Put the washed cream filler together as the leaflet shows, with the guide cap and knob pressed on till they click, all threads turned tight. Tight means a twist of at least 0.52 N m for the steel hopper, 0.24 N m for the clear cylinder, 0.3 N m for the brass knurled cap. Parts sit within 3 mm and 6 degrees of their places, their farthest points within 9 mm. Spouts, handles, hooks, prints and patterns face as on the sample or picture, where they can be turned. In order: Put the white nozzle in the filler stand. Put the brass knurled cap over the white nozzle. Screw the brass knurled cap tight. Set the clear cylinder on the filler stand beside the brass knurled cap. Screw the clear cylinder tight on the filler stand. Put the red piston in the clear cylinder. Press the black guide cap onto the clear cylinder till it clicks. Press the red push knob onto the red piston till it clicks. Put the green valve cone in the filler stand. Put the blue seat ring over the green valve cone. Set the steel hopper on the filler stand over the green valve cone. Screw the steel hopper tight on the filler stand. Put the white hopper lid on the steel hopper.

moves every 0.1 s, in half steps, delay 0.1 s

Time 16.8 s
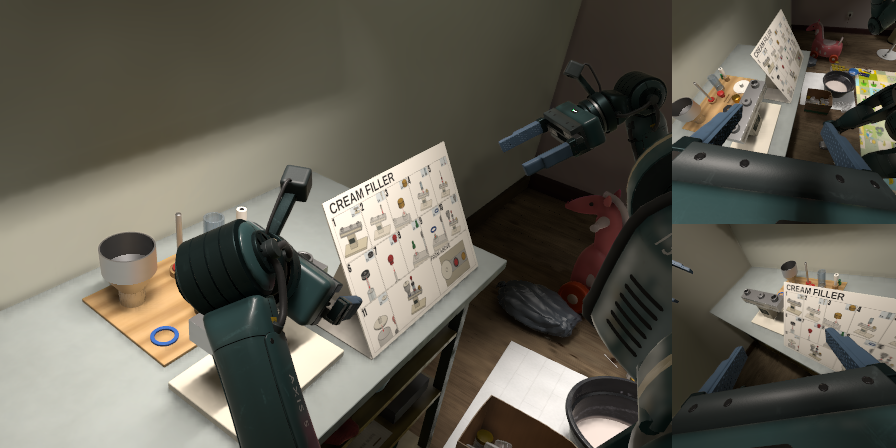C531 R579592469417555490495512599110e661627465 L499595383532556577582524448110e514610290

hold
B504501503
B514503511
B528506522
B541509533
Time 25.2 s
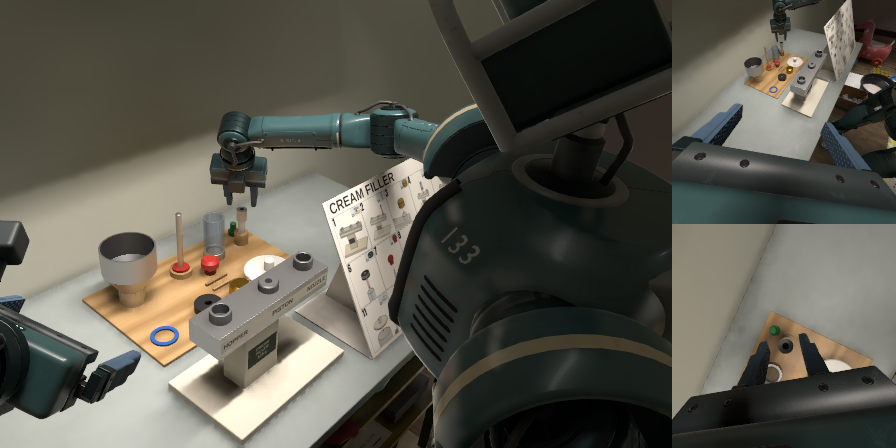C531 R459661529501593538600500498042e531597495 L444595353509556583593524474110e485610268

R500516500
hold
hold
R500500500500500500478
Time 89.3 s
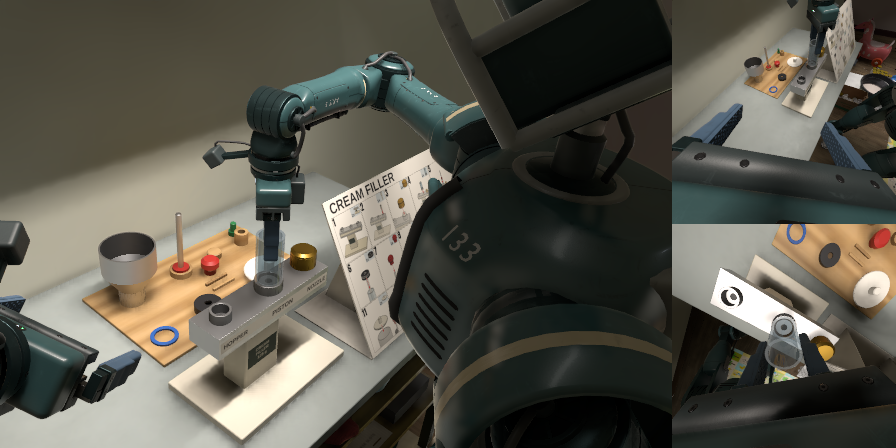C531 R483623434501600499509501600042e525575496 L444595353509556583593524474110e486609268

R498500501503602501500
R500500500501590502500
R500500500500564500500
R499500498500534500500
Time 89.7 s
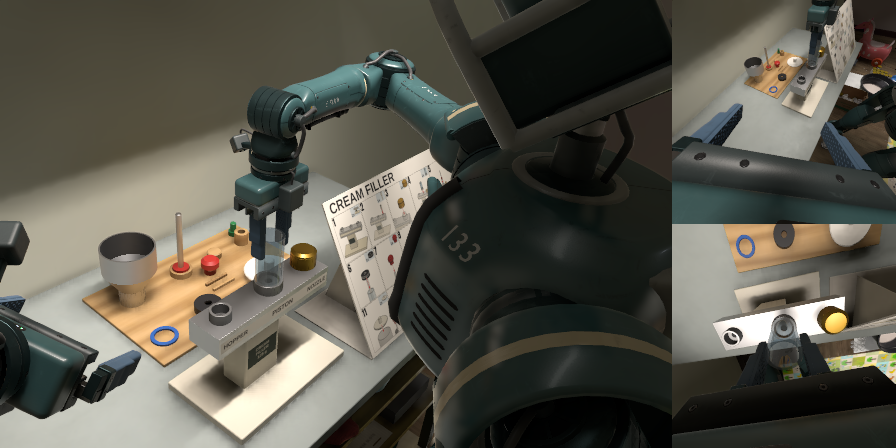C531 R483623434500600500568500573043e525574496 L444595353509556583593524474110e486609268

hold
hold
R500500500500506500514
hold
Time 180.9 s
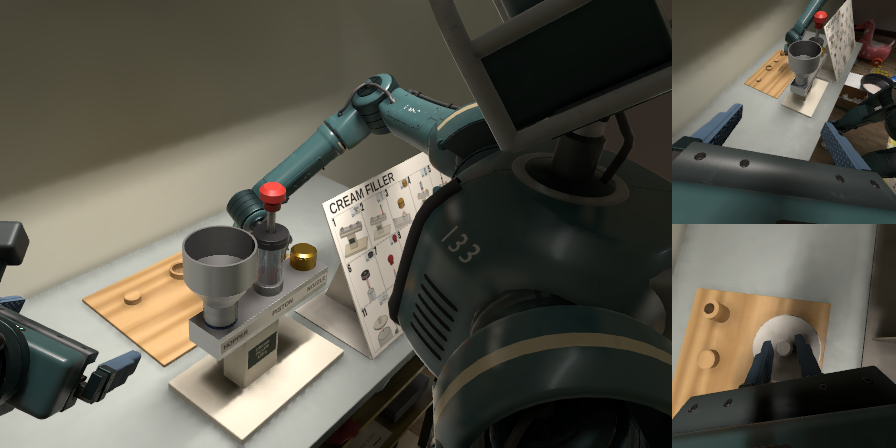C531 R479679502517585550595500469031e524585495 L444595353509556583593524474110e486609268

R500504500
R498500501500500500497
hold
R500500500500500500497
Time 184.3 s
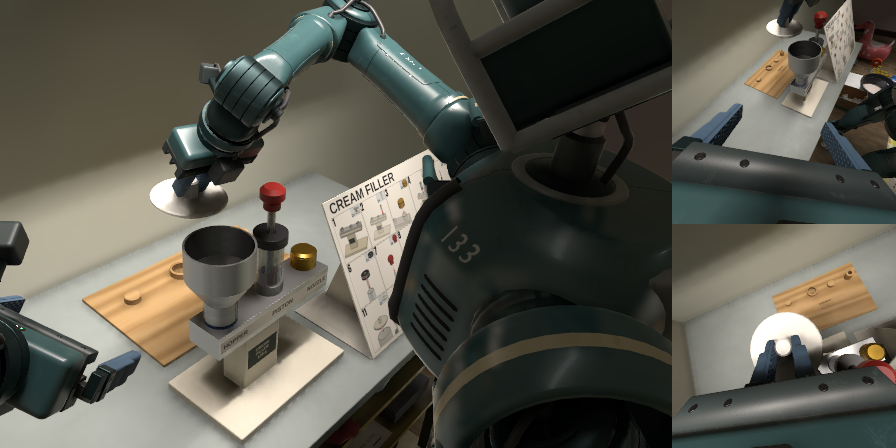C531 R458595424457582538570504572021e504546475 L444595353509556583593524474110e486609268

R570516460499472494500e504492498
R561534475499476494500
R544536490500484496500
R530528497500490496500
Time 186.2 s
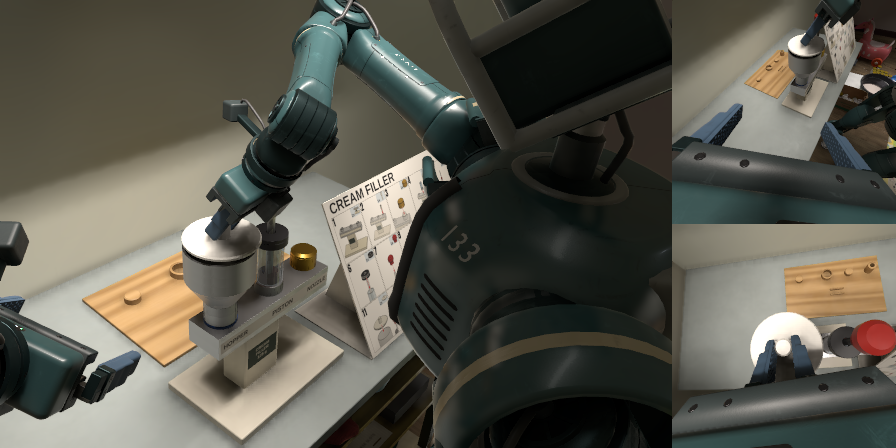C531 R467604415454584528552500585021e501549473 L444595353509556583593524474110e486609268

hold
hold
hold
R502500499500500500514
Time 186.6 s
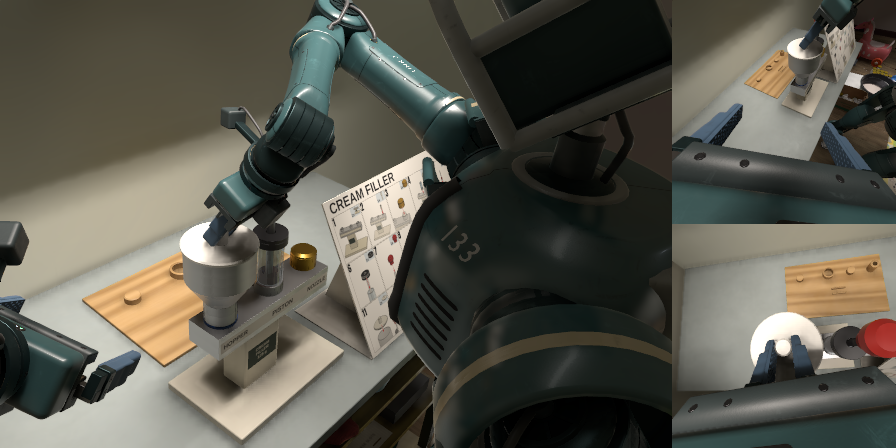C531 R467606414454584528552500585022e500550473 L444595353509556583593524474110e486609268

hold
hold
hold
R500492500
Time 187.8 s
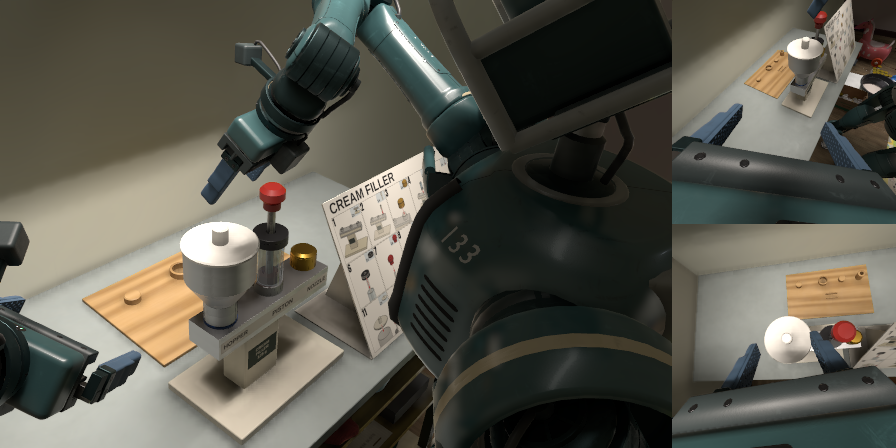C531 R472583411454584528552500586070e508535470 L444595353509556583593524474110e486609268

hold
hold
hold
hold
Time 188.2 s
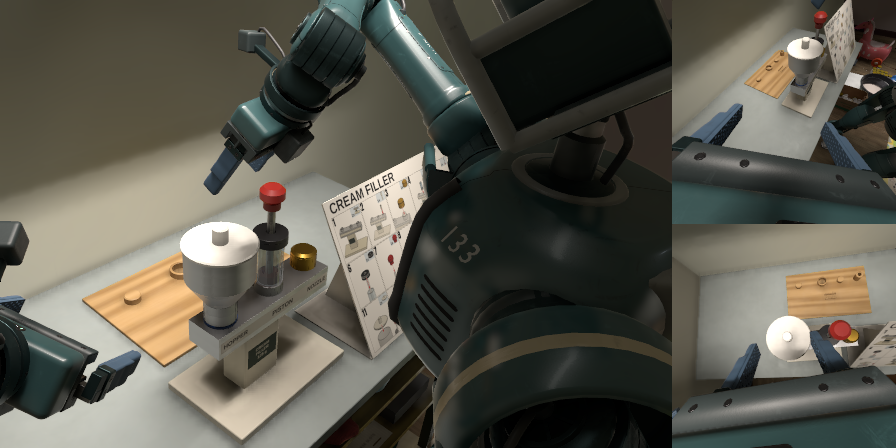C531 R472582411454584528552500586070e508534470 L444595353509556583593524474110e486609268

hold
hold
hold
hold
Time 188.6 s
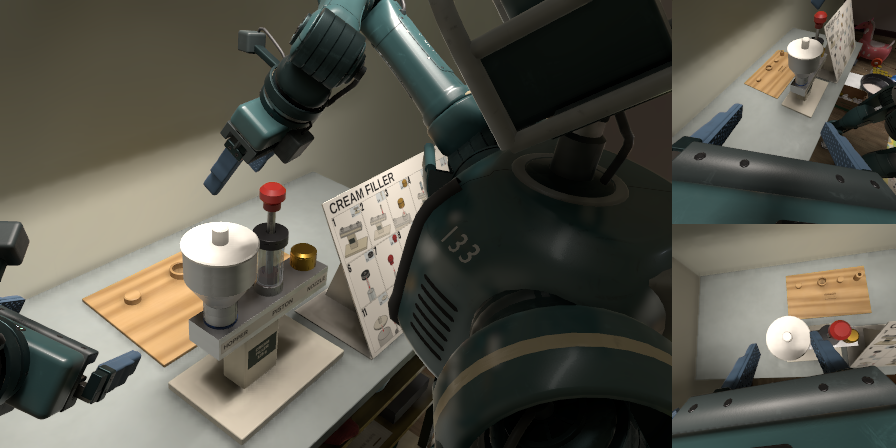C531 R472582411454584528552500586070e508534470 L444595353509556583593524474110e486609268

hold
hold
hold
hold
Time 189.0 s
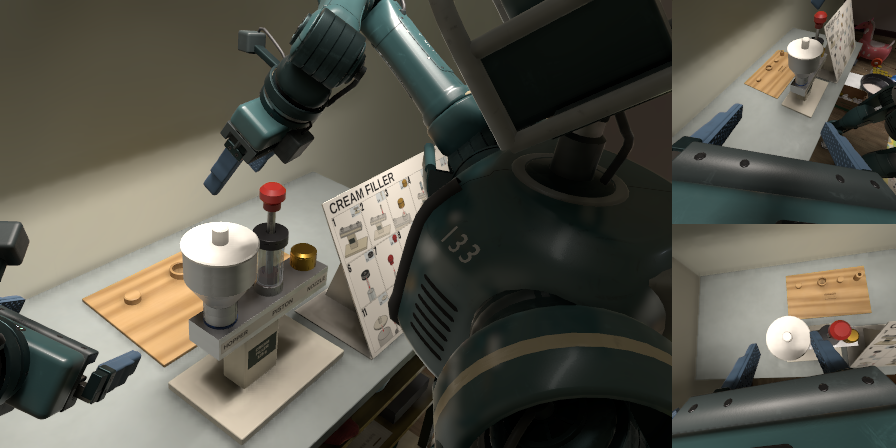C531 R472582411454584528552500586070e508534470 L444595353509556583593524474110e486609268

done
